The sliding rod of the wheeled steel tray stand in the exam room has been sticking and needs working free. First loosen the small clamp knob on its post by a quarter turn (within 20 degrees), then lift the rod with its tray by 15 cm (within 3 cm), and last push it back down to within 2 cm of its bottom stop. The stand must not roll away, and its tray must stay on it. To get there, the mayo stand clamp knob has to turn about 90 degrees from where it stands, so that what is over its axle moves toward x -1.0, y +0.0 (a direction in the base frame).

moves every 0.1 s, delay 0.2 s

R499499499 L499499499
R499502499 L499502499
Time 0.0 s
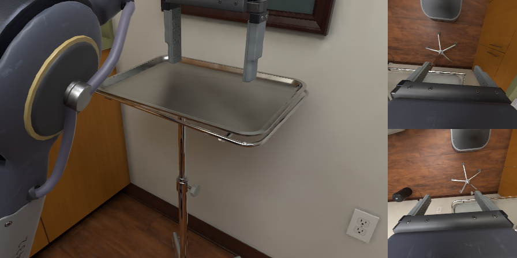C531 R505538353500600500418500558110e473512290 L424548417500600500418500558110e362512375

R499508499e500508501 L499508499e501508500
R499515499e500517501 L499515499e501517501
R499522500e500522501 L500522499e500522501
R499525500e500521498 L500525500e499521500
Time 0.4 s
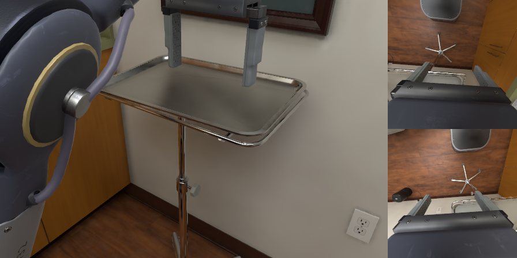C531 R505540353500600500418500558110e473513289 L423550417500600500418500558110e362512374

R499524499e500521499 L499524500e500521500
R499521499e500521500 L499521499e500521500
R499519499e500521501 L499520499e500521500
R499520499e501521501 L499520499e500521500
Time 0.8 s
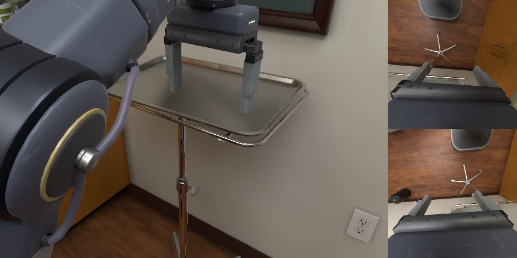C531 R505550353500600500418500558110e473522289 L424560418500600500418500558110e362521374

R500520499e501521501 L499520499e500521500
R500520499e500521501 L499520499e501521500
R499518499e500522502 L499518499e502522501
R499512500e501521504 L499512499e503521501
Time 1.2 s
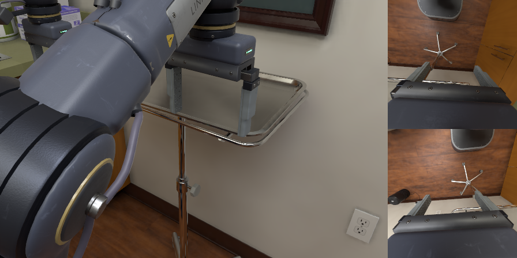C531 R505559353500600500418500558110e473530289 L424569417500600500418500558110e362530374

hold
hold
R499499499
hold
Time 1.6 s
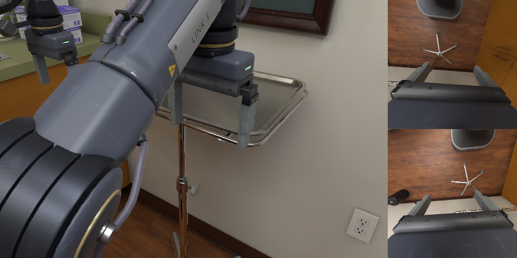C531 R505563353500600500418500558110e473538290 L423573417500600500418500558110e362538374

hold
R495511498501502503460 L502507499502502497460
R491523496501505506500 L504515499503504493460
R487536495501508509500 L506524498505506489460
R484546495502510512500 L509531498506508485500
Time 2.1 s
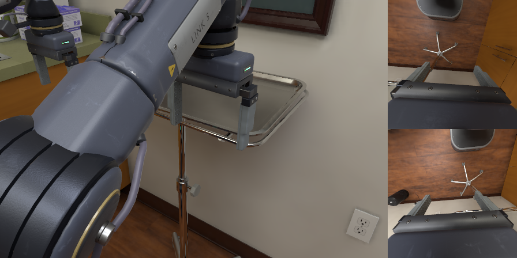C531 R505565353498600500419499559110e473538289 L424575417501600501419500559110e361537374

R482552496503511514500 L511535498507509483500
R482551497503511514500 L512534498507509483461
R484551499503511514500 L513533499507509484500
R484552501503512514500 L513534500507509484500
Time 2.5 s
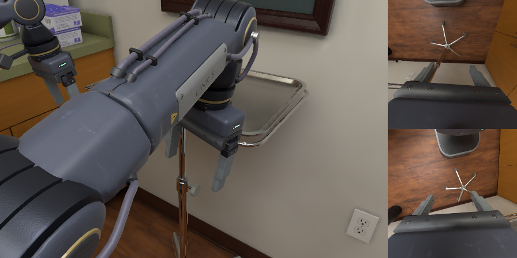C531 R499583351483598504429485568086e471537281 L428587417520598507427510567080e350536370

R486552504502512514500 L514533500507509484500
R487551507502511514500 L515532501507510483500
R490550510503511514500 L517530502507509483500
R491550512503511514500 L517530503507509484500
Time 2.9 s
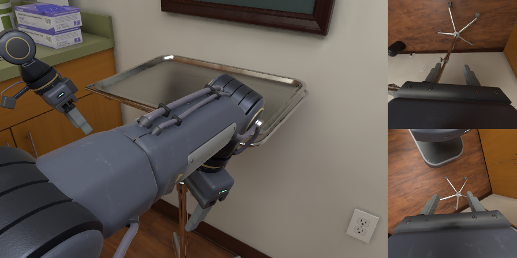C531 R492605352464593512446469578070e472537280 L433601417543589512440519578056e344536367

R493550516502511513500 L518530503507509484500
R495547520502511513500 L519528505507509484500
R498544524503511513500 L519527506507508484500
R500541527503510513500 L520526508507508485500
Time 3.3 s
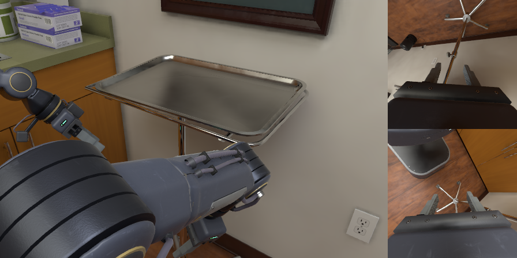C531 R489627357449583522466458584070e480541287 L441614418564575513456523587056e344537370

R503538532503510513500 L521525509507509485500
R506535537502511513500 L523522509507509484500
R510532542502512513500 L525519512507509483500
R512526545503512513500 L526515514508509483500
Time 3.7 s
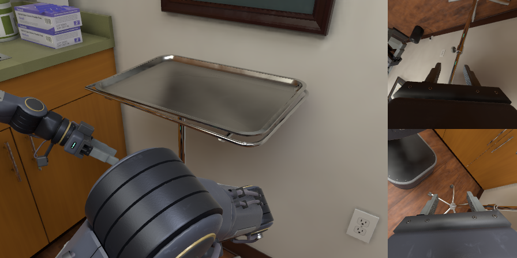C531 R489644369438571533488450586070e493552299 L450626420580559510472523593056e343547389

R515521548503511513500 L528513516508509483500
R517517550503511514500 L528511516508509483500
R519512551503512514500 L529510517507509483500
R520509551503512514500 L529507518507509483500
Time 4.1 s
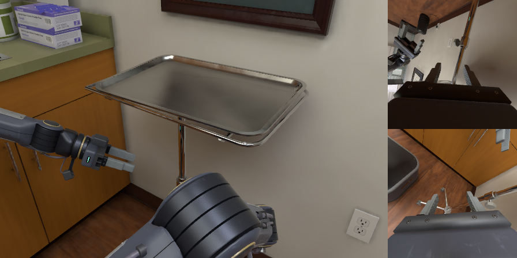C531 R494656387432557545512448584070e504569311 L460633426593538504489517598056e335580415

R521504551503511513500 L529504518507509484500
R521502551503511513500 L529502518507509484500
R518499543502510511500 L524500515505508487500
R514497532502508509500 L517498511504506490500
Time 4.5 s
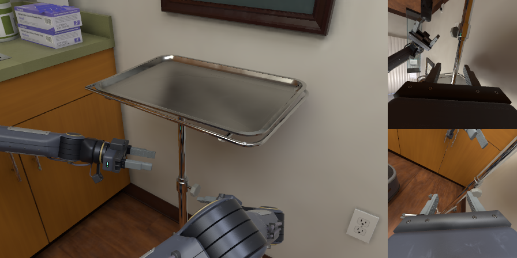C531 R502661409430541558536450579070e510589322 L473637434599514494505508600056e340609424

R508496518 L509497506503503494500
R503497507501502502500 L503499502
hold
R500499499
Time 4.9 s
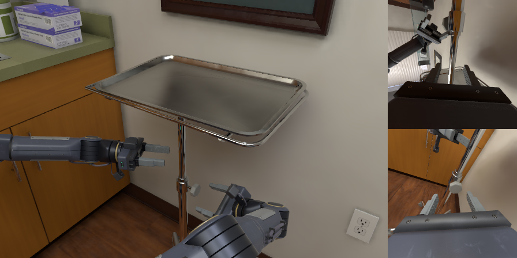C531 R508661423432531567551454573070e510602329 L481637439599500485515500599056e349620426

hold
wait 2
L499498498
hold
hold
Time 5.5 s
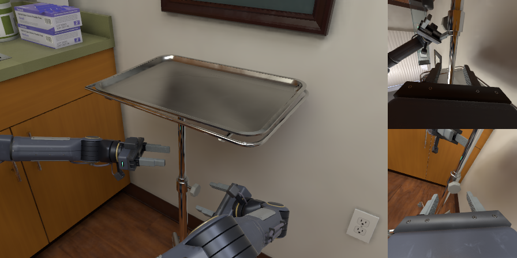C531 R509661423432530567551454572070e510602329 L481637439599500485515500599056e349621426

hold
R491497508501499499494 L513495498500500500491
R483497517501499499488 L526492496500500500483
R479501521 L533493494
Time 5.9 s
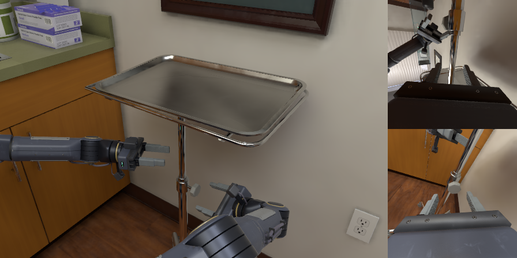C531 R508661423432531567551454572070e510602329 L481636439599500486514500599056e349620426

R481506518501500500489 L531497495500499500481
R485506514 L525499496
R489503510 L518499496
R494501505 L509499498
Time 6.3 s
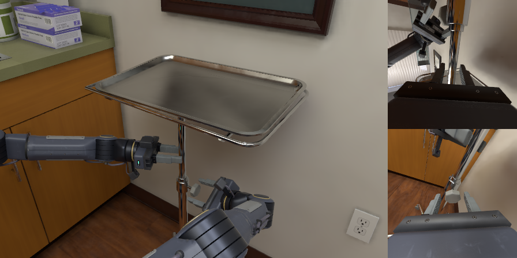C531 R500662432432530567550452572057e507604333 L494634437599500486514500599037e360620426

hold
L499499500
R499499499500500500460 L499499500500500500464
R499499499500500500460
R499499499500500500460
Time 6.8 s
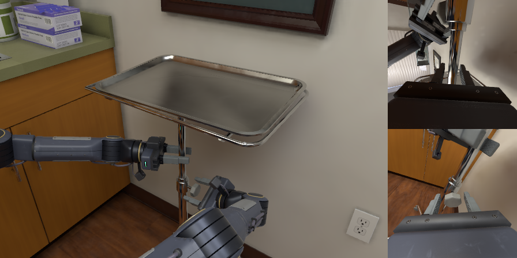C531 R498663434432530567550452572057e506605335 L498634437599500486514500599037e365621426

hold
R500499499500500500460
R499499498500500500490
R499499498500500500490
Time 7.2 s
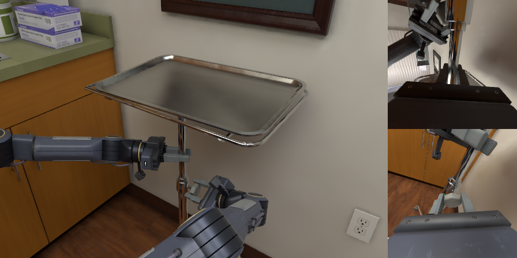C531 R498663434432530567550452572041e506605335 L498634437599500486514500599021e365621426

R499499499500500500490
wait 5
R500499499503500498500
R500499499507500495500
R500499499512500492500
R500499499515500489500
R500498499517500488500
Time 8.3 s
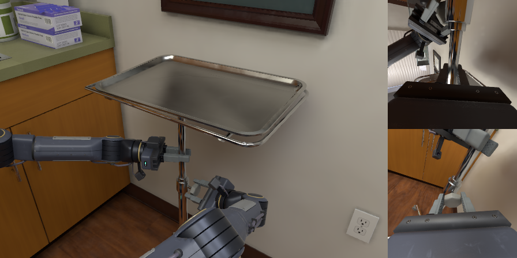C531 R498663434433529568549448570041e506604335 L498634437599500486514500599021e365620426

R500498499517500488500
R500498499518500488500
R500498499518500488500
R500498499518500488500
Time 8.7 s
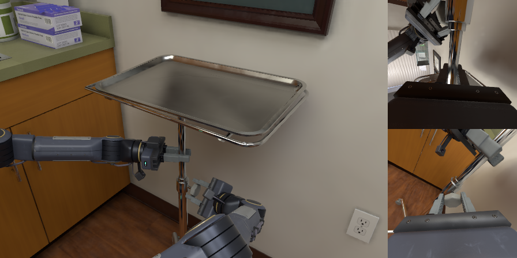C531 R498663434437524574540428557041e509605331 L498634437599500486514500599021e365620426

R500498500518500488500
R500498500518500488500
R500497499518500488500
R500497499518500488500
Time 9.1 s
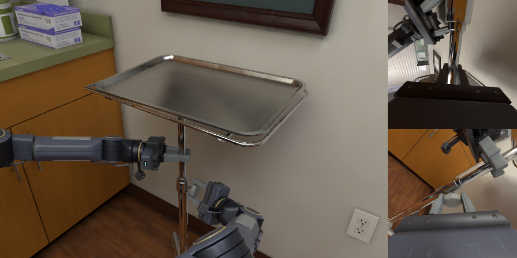C531 R499662434440516579526411538041e511608327 L498634437599500486514500599021e365620426

R500497499518500489500
R500497499518500489500
R500497499517500489500
R500497499518499489500
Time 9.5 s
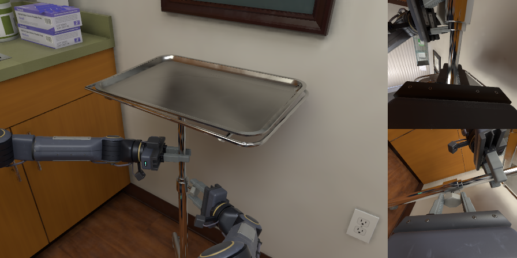C531 R499662434442507581510402516041e513613325 L498634437599500486514500599021e365620426

R500496499518499489500
R500496499518500489500
R500496499518500489500
R500496499518500489500
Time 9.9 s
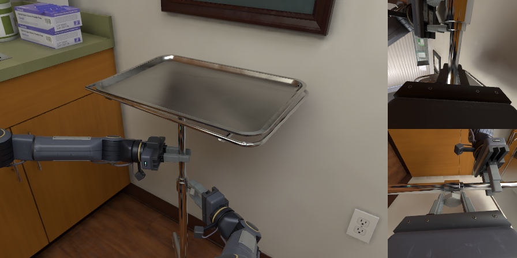C531 R499662434442498582494400493041e514619324 L498634437599500486514500599021e365620426

R500496499518500490500
R500496499515500491500
R500496499511499494500
R500496499507499497500
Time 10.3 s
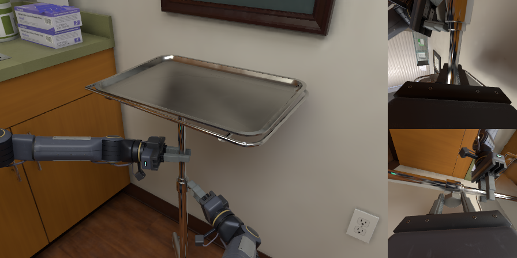C531 R499662434441489580478407471041e513626324 L498634437599500486514500599021e365620426

hold
hold
L499495499
L499489499
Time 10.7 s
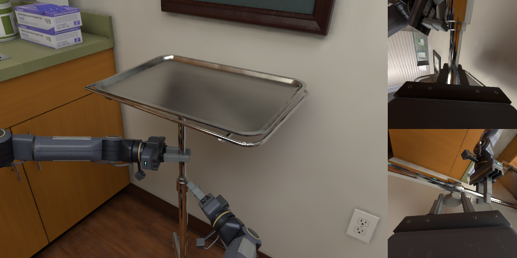C531 R499662434440486579472412463041e512628325 L498634437599500486514500599021e365620426

L499477499
R500496499502500501500 L499464498
L499454498
L499447498
L499444498
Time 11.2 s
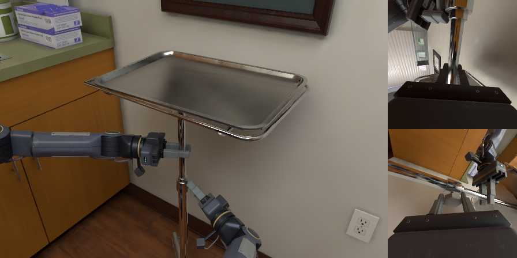C531 R499662434440486579472412463041e512628324 L498629437599501486514500599021e364616426

L499446498
L499452498e502469494
L499458499e503475494
L499466499e503482495
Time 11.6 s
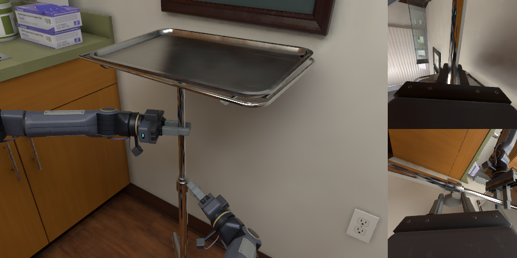C531 R499662434440486579472412462041e512628324 L498609437599502486514500599021e364600425

L499474499e503489497
L499484499e503496499
Le502501500
hold
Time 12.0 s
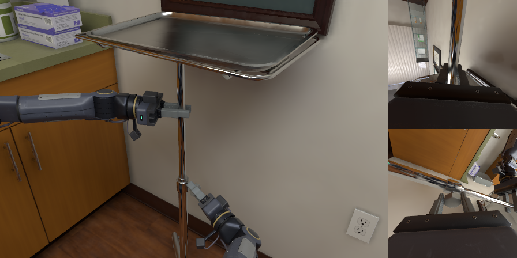C531 R499662434440485579472412462041e513628324 L498597437599502486514500599021e364591422

hold
L499502499e502509503
L499511499e502516505
L499526499e501526507
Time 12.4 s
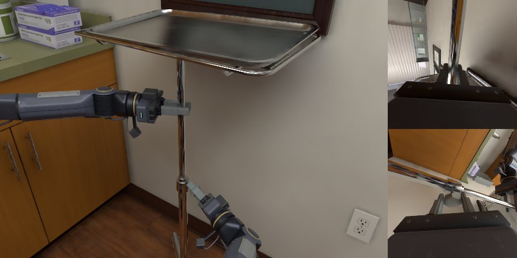C531 R499662434440485579472412462041e513628324 L498596437599502486514500599021e364590422

L499537499e501534508
L499545499e502540508
L499548499e501540506
L499547499e502539504
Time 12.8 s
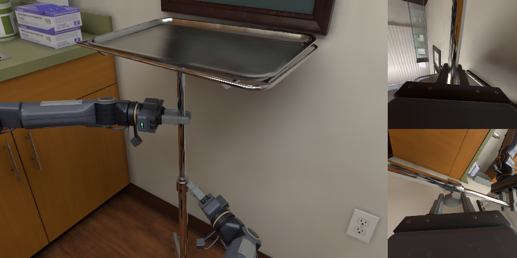C531 R499662434440485579472412462041e512628324 L498605437599501486514500599021e364598424

L499542499e504531502
L499534499e504523501
Re497501505 L499525499
L499517499
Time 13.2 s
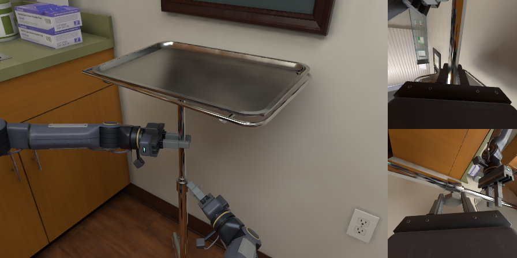C531 R499662434440485579472412462041e512628324 L498625437599500486514500599021e364613426

L499511499
L499505499
hold
hold
